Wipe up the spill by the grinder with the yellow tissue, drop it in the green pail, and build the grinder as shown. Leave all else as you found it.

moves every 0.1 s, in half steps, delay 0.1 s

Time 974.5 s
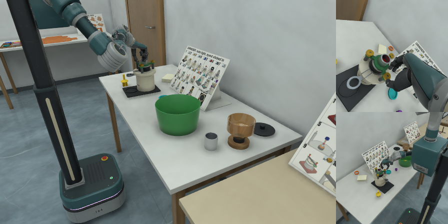C529 R455595586508599509563488577030t515524624i524569625m506570625r490541562l479539557e439563482

R502500499502408504500r500500502l500500502
R502498499502416504500r500500502
R502498499502420504500
R503496501502424504500
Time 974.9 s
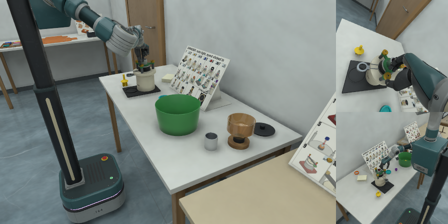C529 R455595586500599511496489599031t515524625i524569625m507570625r490540566l478539559e454541475

R503498501502424504500
R499500503502418504500
R497498504502408504500
R498496505502402504500
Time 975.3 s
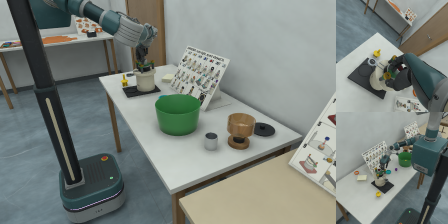C529 R456595586493599509441489580031t515524625i524569625m507570625r490540566l478539559e459538485

R498498505501400502500
R498500505501398502500
R499500503498396501500
R499498503498396501500e503476624
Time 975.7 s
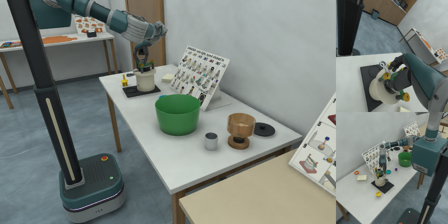C529 R456596586488599503403488520031t515524625i524569625m507570625r490540566l478539559e462538508

R499498503498398501500
R497500504497406499500e490472604
R496500502497420499500e492464585
R500508500499440498500
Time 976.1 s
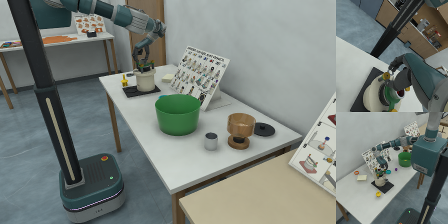C529 R456596587488599495412487455031t515524625i524569625m507570625r490540566l478539559e461531529

R500524500499458498500t500502500i500499500m500499500
R497530499497476499500t500508500i500494500m500494500
R496522500497490499500t500507500i500489500m500488500
R498510501t500506500i500495500m500495500
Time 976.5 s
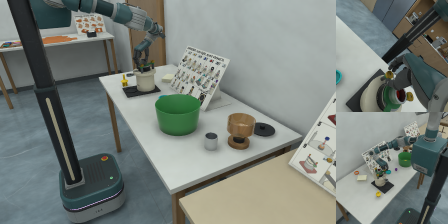C529 R456600587490599492423487438023t515528625i524566626m507567626r490540566l478539559e459531535

R498504501502504499500t500501499
R498502501501520497500t500510497i499496498m499496497r500500499l501500499
R498502501499544498500t501518494i498491497m499491496r500500497l501500497e509504469
R499502498499572498500t502522492i498488496m499489495
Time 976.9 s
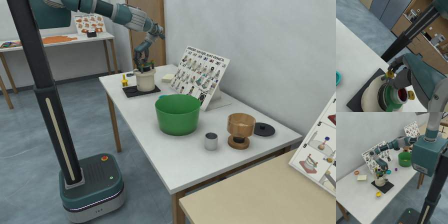C529 R456601587490599493414488450018t515531624i524564625m506565625r490540565l479539558e460533532

R496500497502596499500r500500497l501500497
R496500497502608499500t502520493m500489496r500500497l501500498e517520384
R495500498500610500500l500500498
R495500498499610498500r500500497l500500498
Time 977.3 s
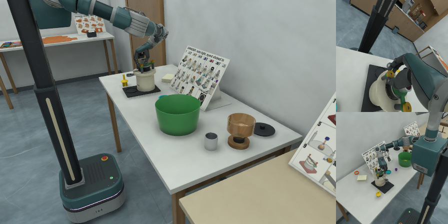C529 R456601586488599502403488520017t515531624i524563625m506564625r490540561l479539555e463536510

R495500498499610498500e490510370
R495500498501606497500t503520493r500501497l500501498
R496500500501598497500
R496502500501590497500
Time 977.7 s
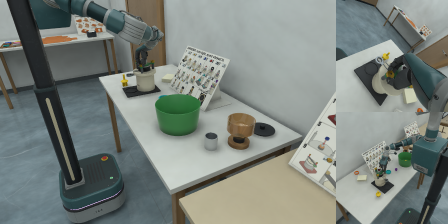C529 R456600586494599509443489582017t515531624i524563625m506564625r490541558l479540553e460537486

R496502500502580499500r500501498l500501498
R494502501500572500500e477514455
R494502501500568500500e460548464
R494502501499572498500t503521493r499501499l500501500e446570473
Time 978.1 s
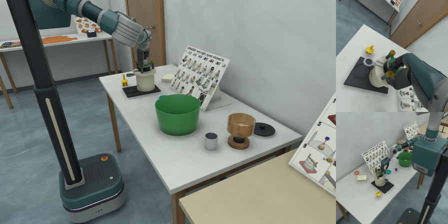C529 R455600586499599512493488599017t514531624i524562625m507564625r490542556l478541551e455540476

R495502503499576498500
R496502504497582499500
R496502504496594497500
R496502504498606496500
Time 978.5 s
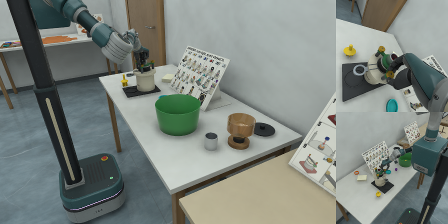C529 R456600586505599510550488586017t514531624i524562625m506564625r489542556l478542551e443557477

R496500504498612496500
R496500506498608496500
R496500506498594496500
R496500504496574497500e458536586
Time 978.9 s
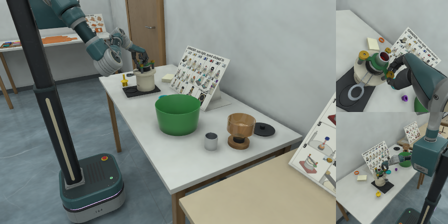C529 R456600586512599505595488529017t512530624i524561625m506564625r489542556l478542551e428573495

R496500502497544499500t508522493i498491497r500501500
hold
hold
hold
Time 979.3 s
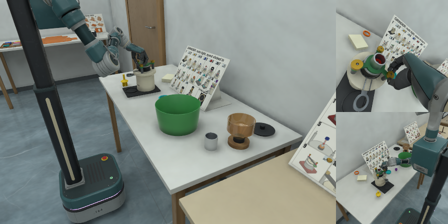C529 R456600586512599502599488510017t512531624i524562625m506564626r490543556l478542551e425576501

R501500502496500513500t506516496i499493498m500492497
R503496501495498525500t502505499i500498499m500498499
R501488502497494520500t500499500i500501500m500501500
R498478501499490507500t500499500m500502500
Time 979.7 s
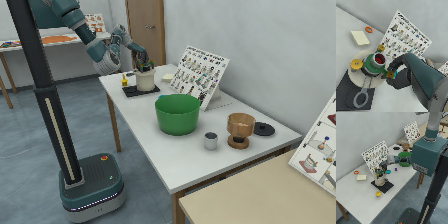C529 R456600586501600500599499512019t512529625i524562625m507565626r490543556l478542551e426575503

R496472502500482500500t500499499i499502500m500502500
R496476500500474500500t500497500i500503500m500503500r500499501l500500501
R497486499501456502500t501495500i500506500m500504500r500498503l501498503e529478460
R500496500501440502500t502496500r500499503l501497504e538470443
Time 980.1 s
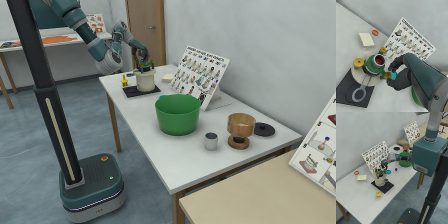C529 R456595587500600500594500533026t513526624i524566625m507569626r490542557l478542552e431572498

R499500498501420502500i500504500r500499506l500499504
R497500499501404502500l500500503
R497498499501398502500l500500503
R497500499502396504500r500500502
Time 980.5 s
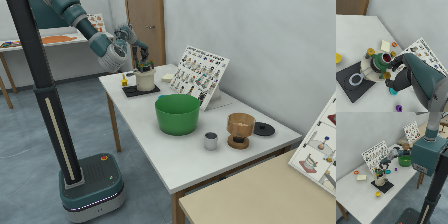C529 R456595586500600499563500578031t514524624i524570625m507570626r490541563l478540556e438566488

R498500501502396504500r500500502
R500498500502396504500r500500502l501500501
R498498501502396504500t501500500l501500501
R498498501502398504500
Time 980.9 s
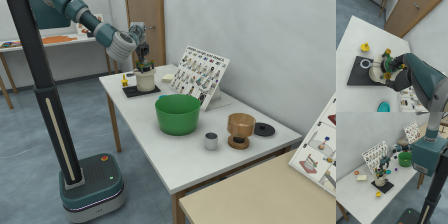C529 R456595586501600499483501599031t514524624i524570625m507570626r490541565l479540559e451550482

R498500501502396504500r500499501l500499501
R498500501502396504500
R497500504502396504500
R497498504502396504500
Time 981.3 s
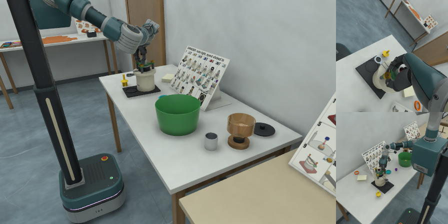C529 R456595586501600500421501561031t515524624i524570625m507570626r490540566l478539560e457546496

R496498502499394503500
R498500501498394501500
R498500501498396501500
R498500501498398501500e507460589
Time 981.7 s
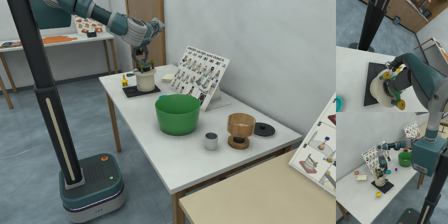C529 R456596587500600501401500490031t515524624i524570625m507570626r490540566l478539560e460541515

R497498499498410501500e513442574
R500500500498428501500e515436560
R499516498498448501500e506456546
R499530498500464500500t500502500i500498500m500496499e497486538
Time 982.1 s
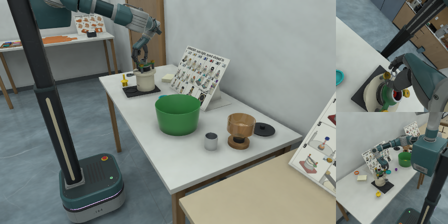C529 R456597587500600500420500440031t515524624i524570625m507570626r490540566l478539560e462530528

R497528499500482500500t500507500i500493500m500491499
R496518502t500511500i500489500m500489500
R496508502499502498500t500503500i499499500m500499500r500500499
R498504501499504498500t501508498i499499499m499497498r500501498l501501498
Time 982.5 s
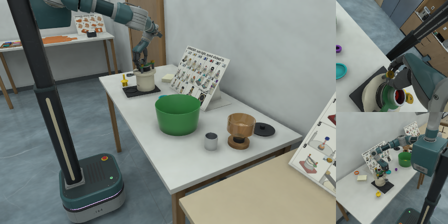C529 R456601586500600500425500433020t515529625i524564626m507564626r490540566l478539560e461531530

R498502501500506500500t502517493i498495497m499493495r500500497
R498502501500508500500t503523491i499490497m499489495r500500497l501501497
R497500499500524500500r500500497
R496500500499544498500t503522492i498488497m500487495r500500497l501500498
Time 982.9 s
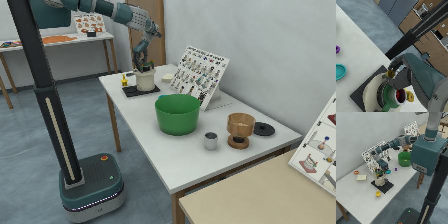C529 R456601587500600500420500440017t514532623i524564625m506565624r490540563l479540556e461532528

R496500500499564498500i498489497r500500497l500500498
R494500501501576497500t505523492m500486495l500500498e509512444
R495500503502580499500i498491497r500501497l500500498
R496500504502582499500
